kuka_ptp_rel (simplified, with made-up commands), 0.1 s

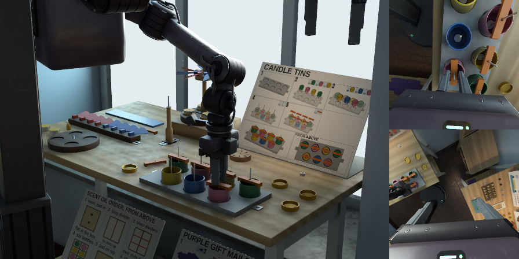R joints 0 137 -4 101 -74 45 106, 393 -474 494, 0 0 -100, 0 -100 0, 110. L joints 65 -8 -104 67 -70 -19 97, 377 -104 71, 1 0 -100, 93 37 1, 20. Torso joints 897. Base. Camera -364 -1319 665, 46 83 -31, 88 -48 0

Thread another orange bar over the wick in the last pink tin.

L: PTP_REL {A1 -0.27, A2 -0.19, A3 -0.16, A4 -0.64, A5 0.32, A6 0.04, A7 0.35}
L: GRIP(25.7)
